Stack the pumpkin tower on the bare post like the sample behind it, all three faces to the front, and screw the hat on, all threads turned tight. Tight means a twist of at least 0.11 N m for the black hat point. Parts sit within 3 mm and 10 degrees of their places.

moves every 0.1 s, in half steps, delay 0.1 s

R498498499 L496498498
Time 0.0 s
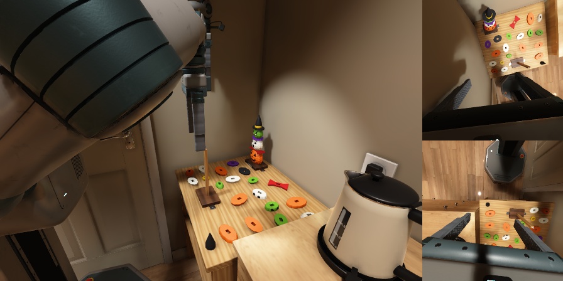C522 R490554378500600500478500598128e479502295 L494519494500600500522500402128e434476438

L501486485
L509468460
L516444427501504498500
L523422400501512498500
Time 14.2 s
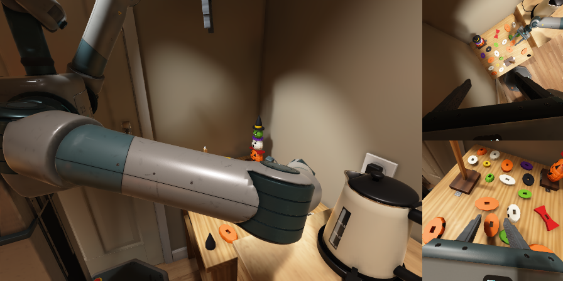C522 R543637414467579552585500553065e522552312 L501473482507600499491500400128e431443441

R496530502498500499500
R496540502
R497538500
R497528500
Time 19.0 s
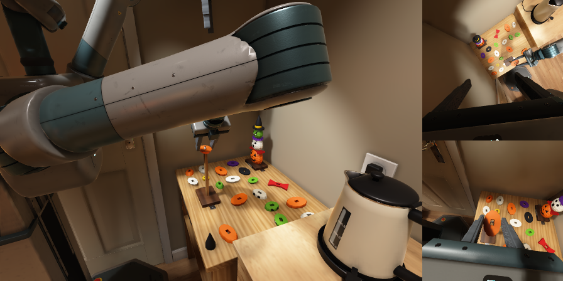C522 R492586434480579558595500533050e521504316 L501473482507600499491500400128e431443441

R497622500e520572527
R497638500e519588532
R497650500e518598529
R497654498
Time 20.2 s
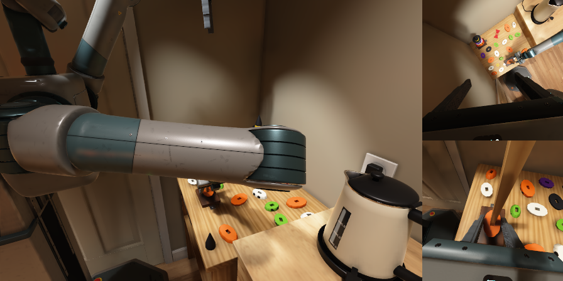C522 R492639434480579558595500533050e525541325 L501473482507600499491500400128e431443441

hold
hold
hold
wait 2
R506472485500498500500
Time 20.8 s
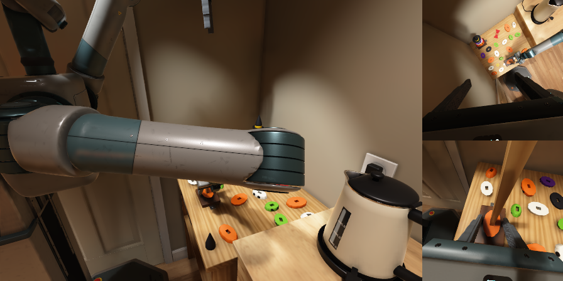C522 R492640434480579558595500533060e525543325 L501473482507600499491500400128e431443441

R516448469
R531422456503492500500e499426444
R539410449503488500500e492448424
R554404448502480501540e486480409
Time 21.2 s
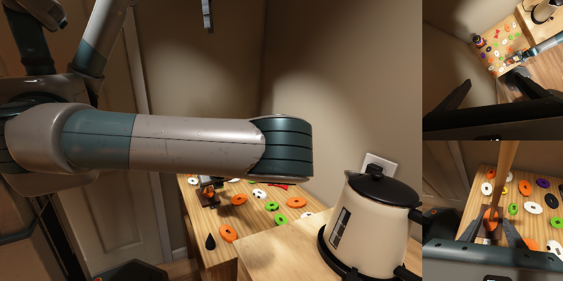C522 R496633430479579558594499535060e525536321 L501473483507600499491500400128e431443441

R570402447502472501540e481510406
R589420455499466502540 Le508506509
R608466476499462502512
R614518501497462500500
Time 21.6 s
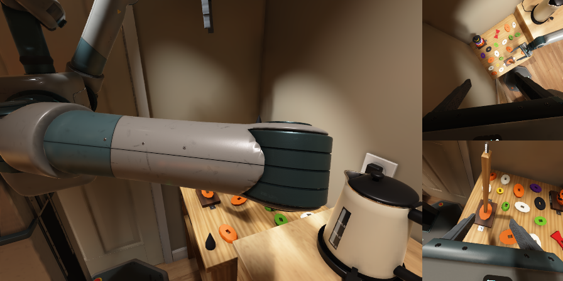C522 R508619422472579554588499547102e523534307 L501473482507600499491500400128e431442440

R606568522497462498500
R585596529495468496500
R555602529496478495500
R532588521498488496500
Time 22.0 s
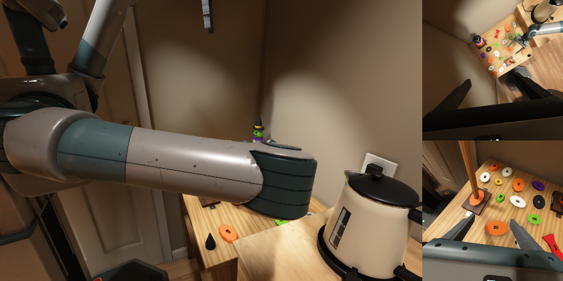C522 R524629424462580546577501563102e523545315 L501473483507600499491500400128e431443441

R513558512
R505530506500498497500
hold
hold
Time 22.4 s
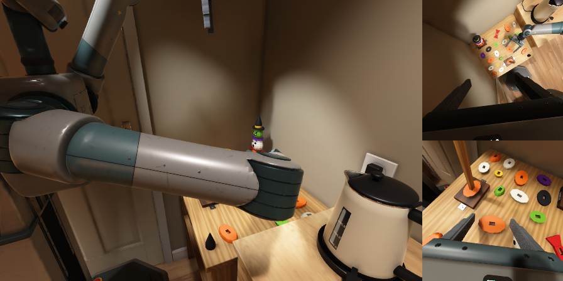C522 R527638426461581544575500566102e523552323 L501473482507600499491500400128e431443441

hold
hold
hold
R497512500
R497528500e500512517
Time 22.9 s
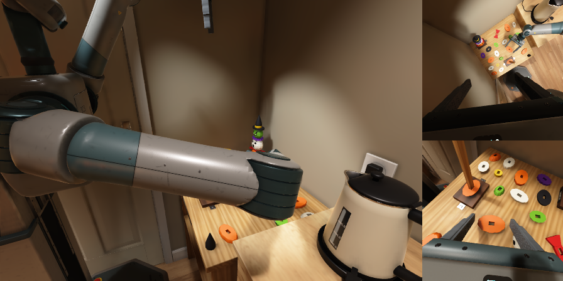C522 R527638427461581544575500566102e523553323 L501473482507600499491500400128e431443441

R497538500500498500500e497522520
R497538500
R497528500
R497520500
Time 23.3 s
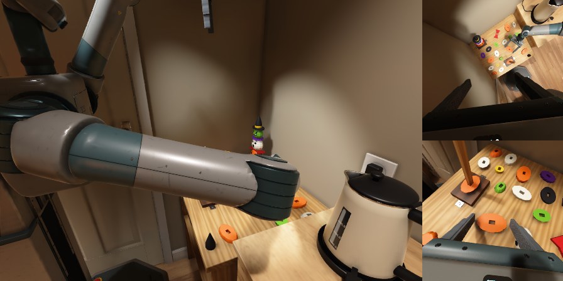C522 R527644427461581544575500567102e523555325 L501473482507600499491500400128e431443441

hold
hold
hold
R497498500498500499481
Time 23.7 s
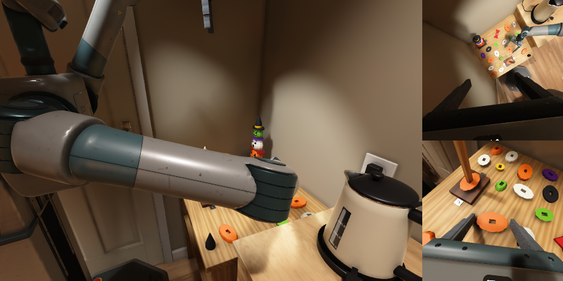C522 R527646427461581544574500567102e522556326 L501473482507600499491500400128e431443441

hold
hold
hold
hold
R497498500500500500493
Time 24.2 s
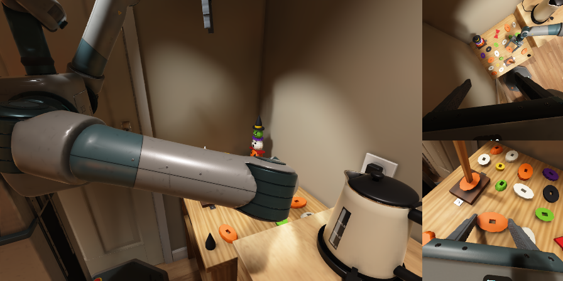C522 R527646427461581543574500567089e522556326 L501473482507600499491500400128e431443441

R497498500500500500504
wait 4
R497466500500498500500
R494432501500494500500
R490388503500478500500
R482362504500462500500
R475346506498444499500
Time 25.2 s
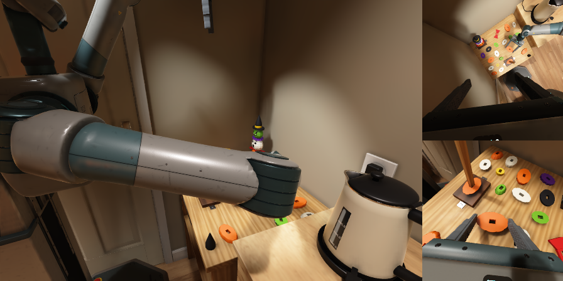C522 R527638427460581542572500569089e523552325 L501473482507600499491500400128e431443441

R468342509498432499500e512422577
R462342511498424499500e507420588
R457344510500420500500e502420600
R449346511499418502500
